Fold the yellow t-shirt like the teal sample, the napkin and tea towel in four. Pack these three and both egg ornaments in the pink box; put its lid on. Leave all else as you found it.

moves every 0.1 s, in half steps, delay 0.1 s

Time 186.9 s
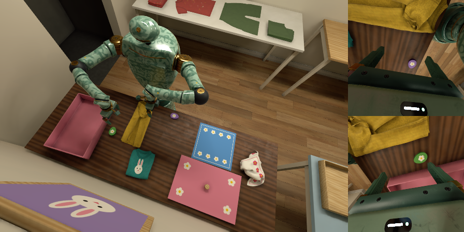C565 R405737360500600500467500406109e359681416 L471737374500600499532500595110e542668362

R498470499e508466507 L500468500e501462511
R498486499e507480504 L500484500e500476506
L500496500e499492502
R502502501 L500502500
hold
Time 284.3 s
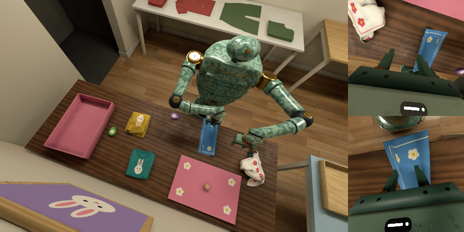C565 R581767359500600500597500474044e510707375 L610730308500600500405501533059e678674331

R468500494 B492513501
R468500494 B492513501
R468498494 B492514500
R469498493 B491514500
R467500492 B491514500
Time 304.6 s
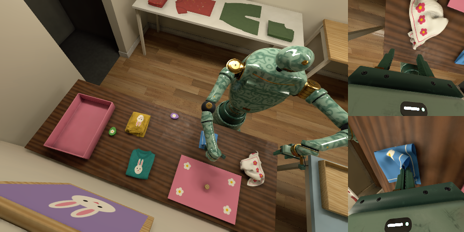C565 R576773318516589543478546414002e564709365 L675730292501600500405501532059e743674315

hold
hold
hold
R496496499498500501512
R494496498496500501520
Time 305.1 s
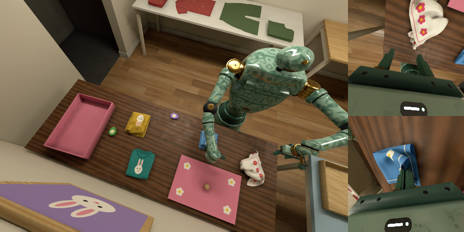C565 R576774318516588545479548415002e566710364 L675730292501600500405501532059e743674315

R493496496493500502500
R493496489491500503504
R493496483488500505500
R494498479486500506500
R491498474481500507500
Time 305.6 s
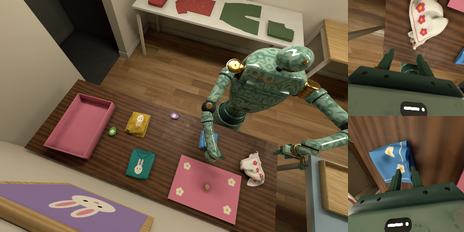C565 R574773315514591539478541411026e564709365 L675730292500600500405501532059e743674315

R490496470479500506500
R492494470479500506500
R494492473479500508504
R498486480479500506500
R502478486479500506506
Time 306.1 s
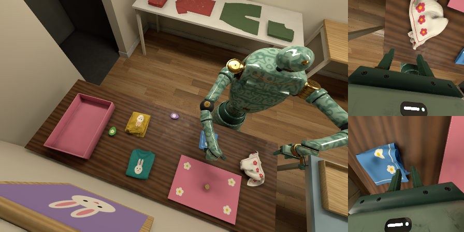C565 R572772308507597522475523406029e560708367 L675730292500600500405501532059e743674315

R508466488481500507500
R512454487482500505505
R516444488484500505500
R516440488484500505500
R512460493491500503500
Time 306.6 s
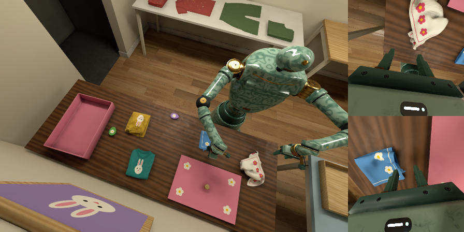C565 R574762304502600505475505403040e554704371 L675730292500600500405501532059e743674315

hold
R500500500500500500500
hold
hold
R522492509496500501500 L494500492498514499500
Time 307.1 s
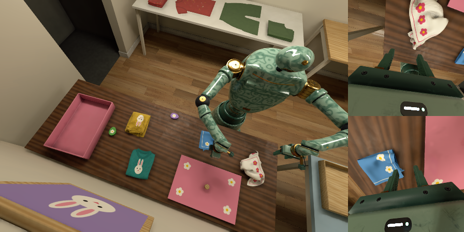C565 R576758303500600500475500403040e553702372 L675730292501600500405501532059e743674315

R545486516491502503500 L488504484496528501500
R553484518488502505500 L485504481496532501500
R557486518489502503503 L485506481496532501497
R556486515489502503500 L485506481496532501497
R558488516489502503500 L483508480496534501500
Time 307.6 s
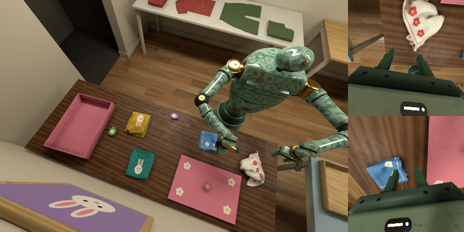C565 R586755306497600492473492404043e551701373 L672731288500600497414502552056e740676314

R558488516489502503500 L483508480496534499500
R558490516489502503500 L483508480496532499500
R558492516489502503500 L483508480496532501500
R558494516489502503500 L481510480496532501500
R559494514489502503500 L481510480494532500500
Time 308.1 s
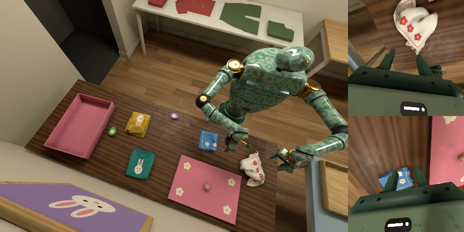C565 R601752310494598481472480406043e553700371 L667733283499600494434504575056e735681312

R561494512489502503500 L481510480494534500497
R561496512488502505500 L481510480496532501500
R561496512486502504500 L481512480494532500500
R564498511484500505500 L479512479492532498500
R562500509482500505503 L479512479492532498500
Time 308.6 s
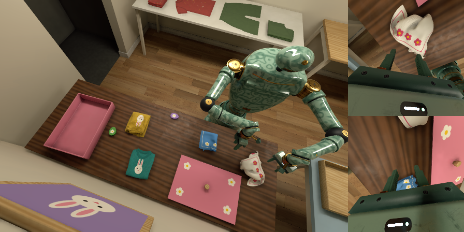C565 R618751313490595471471469410043e560699365 L662737277497599490460508591053e730686311

R564500509479500506500 L479512479492532498500
R564500509479502506500 L481514480492532498500
R566502510479500506500 L477516478490532497500
R567504508480500504500 L477518478490532497497
R567504508480500504500 L475518478492532498497
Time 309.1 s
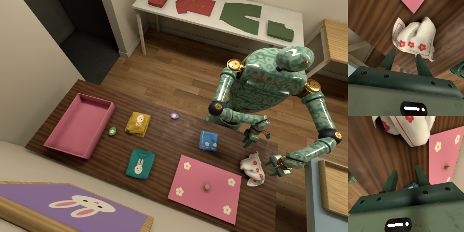C565 R635752315484587454473451417046e573699357 L656741271496599485489515598053e724691311

R567504506479502506500 L477518478492532498500
R569506507479502506500 L475518480490532497500
R569508507479500506500 L475518478490532497500
R569510507481500507500 L475520478492532498500
R565510505482500505500 L477518480492528498500
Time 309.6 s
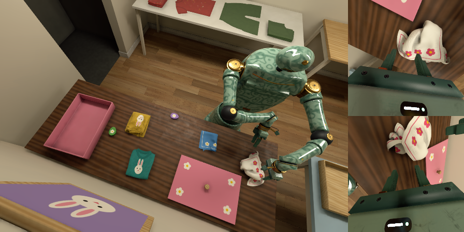C565 R653754316479576438475435428046e593699351 L650746265494598479519522596050e717696311

R543504505489500503500 L485512487494518498500
R514500502496500501500
R499498502
hold
R500500500500500500497
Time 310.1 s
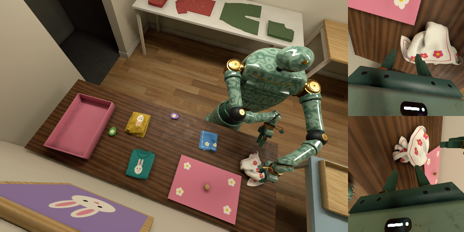C565 R662755317476570432477428434046e604701350 L646749262492597477532524591050e713698312

R501506490500502500500
R500510479498504501497
R501512475498506501500
R503512476498506501496
R501512475498504501500 L499498502
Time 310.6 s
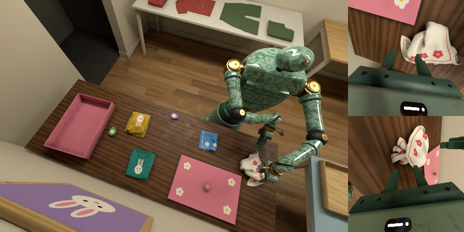C565 R662757313474569432475427436040e606702351 L646749262492597477532525591050e713698312

R501512477498504501497
R501512477496506501500
R501512475496506501497
R501512475498504499500
R501512477498504499500
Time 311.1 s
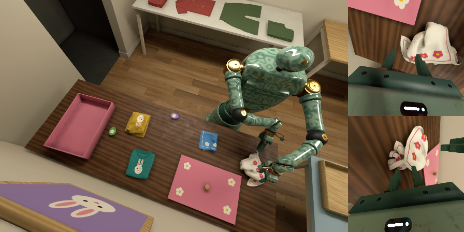C565 R662761306470567432473425439030e609705351 L646749262492597477532525591050e713698312

R502506486
R501502496
hold
hold
R497502495
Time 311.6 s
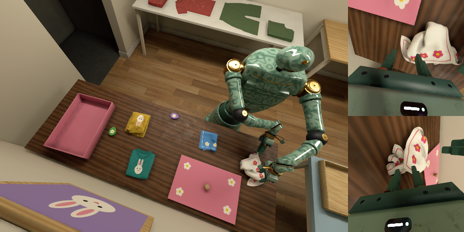C565 R662762303469566432472425440030e611706352 L646749262492597477532525591050e713698312

R497508491
R495510490
R497510491
R495510488
R495510488
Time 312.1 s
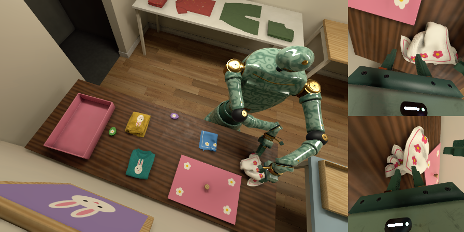C565 R661764301469566432472425440030e611707352 L646749262492597477532525591050e713698312

R497508489
R497508489
R497510489
R495510490
R497506495
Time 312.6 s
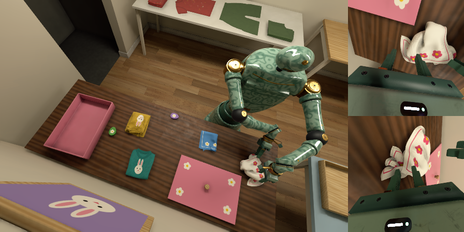C565 R660767297469566432472425440030e611708352 L646749262492597477532525591050e713698312

hold
hold
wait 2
R500498500500500500493
hold
hold
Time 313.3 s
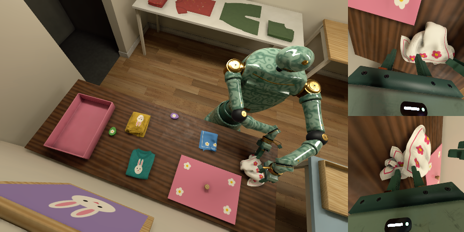C565 R660768297469566432472425440023e611709353 L646749262492597477532525591050e713698312

R499500502
R499500502499500502492
hold
R500498500500500500500
hold
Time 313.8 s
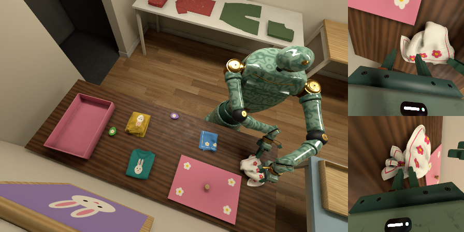C565 R660768297468566432472425440015e612709353 L646749262492597477532525591050e713698312

R499498502500500500493
hold
R500500500500500500503
R500500500
R501500502500500500495
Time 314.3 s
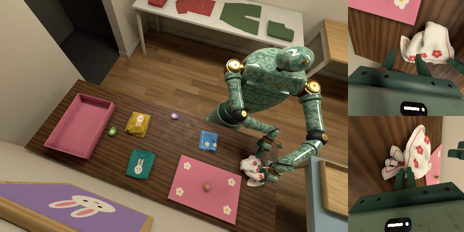C565 R660768296468566432472425440008e611709353 L646749262492597477532525591050e713698312

R501498502
hold
hold
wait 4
R499494502 L518492501
R499488502 L535486500
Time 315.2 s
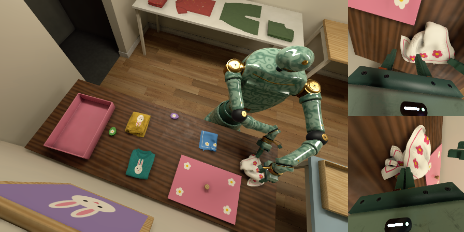C565 R660768297468566432472425440002e611709353 L646749262492597477532525591050e713698312

R501484504 L544484499
R501482504 L542486500
R499480504 L541486502
R499478504 L541486502
R501476504505500497500 L544486501
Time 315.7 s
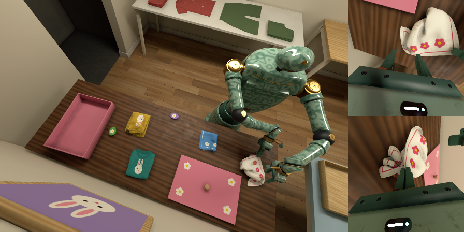C565 R660765297468566432472425440002e610707352 L656745262492597477532525591050e724697311

R498476506509500497500 L543488503502500501500
R498474508514500494500 L543488503504500499500
R496470507517500491500 L543488505
R493468508520502489500 L543488505502500499500
R492464512522500490500 L544490505504500499500
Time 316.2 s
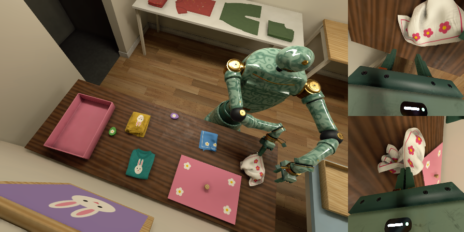C565 R659758299472574439469433433002e606703351 L668742262492597478532523592050e734695312

R490460512522500490500 L544490505505500497500
R491462510519500491500 L540492506505500497500
R494476506512500495500 L524494505
L510496501
L502498501
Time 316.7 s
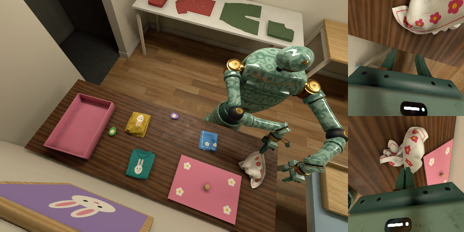C565 R657749301478585452464447423002e601697350 L678740263493598481532520592050e742694314

hold
hold
hold
hold
hold
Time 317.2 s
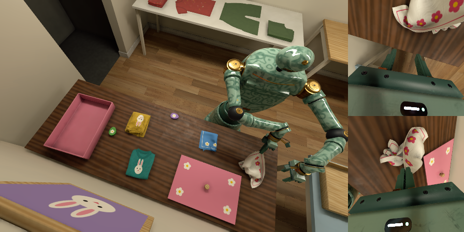C565 R657749301478585452464447423002e601697350 L679740263493598482533520593050e742694314

hold
hold
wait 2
R492474498505500497500 L503498503506500508500
R485450495509498497500 L508498507512502514500
R483438495512498495500 L512496508514502517500
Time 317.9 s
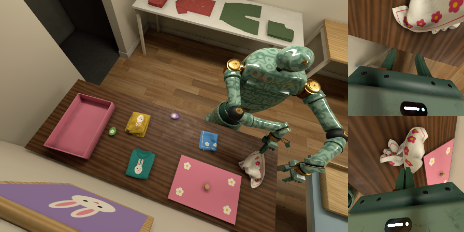C565 R657747301479586453464448422002e600696350 L679740263491598483532519593050e742694314

R485440495512498495500 L510496509514502517500
R483438495512498495500 L508494509516502517500
R485438495512496495500 L508496509516504517500
R485440495512496495500 L507496511516504517500
R485438495512498495500 L507494511516502517500
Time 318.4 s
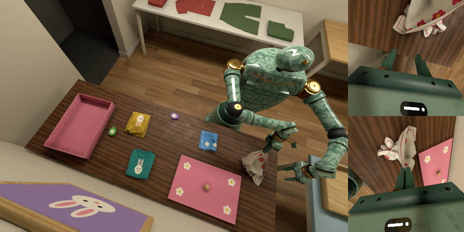C565 R652731299484591462464459416002e595687350 L681739265476597497532511594050e747696316

R487438496510498495500 L506494508514502517500
R486440498509498497500 L506494508512502516500
R487440496509498497500 L505496510510500516500
R487438496509496499500 L503494509508500515500
R489436496507496498500 L503494509508500515500
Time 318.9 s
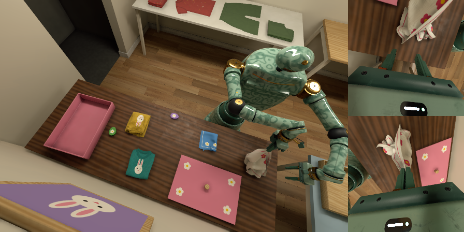C565 R649715298488595471464469412002e594677351 L683738268462592509533504594050e750698318

R488436498507498496500 L504494507509500517500
R486438498507498496500 L504494507509500517500
R486438498509496499500 L505494510508500515500
R489436496509496499500 L503494509508500515500
R492440498507498496500 L501494509508500515500
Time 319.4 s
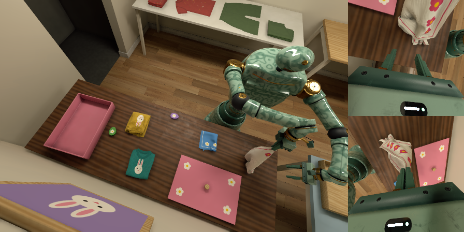C565 R645698297492597478467476409002e595666352 L684737270449584516533501594050e754700320

R494462500 L500496506505500510500
hold
hold
hold
L502498501
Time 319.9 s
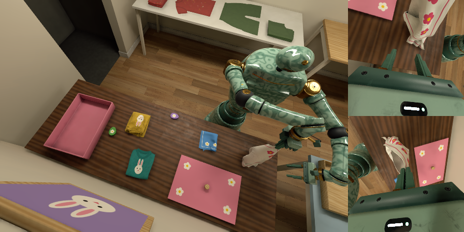C565 R644690297494598481467480408002e597661354 L684736271443580520533500594050e755701320

hold
hold
hold
hold
hold
